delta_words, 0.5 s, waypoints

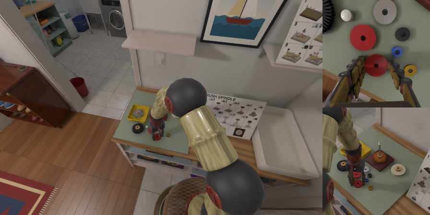R -24 908 430, 0 100 0, 93 0 36, 52. Camera 1769, 0 80 60, 100 0 0

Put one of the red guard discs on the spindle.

R right 2 up 91 away 19 tipaway 0 close 9
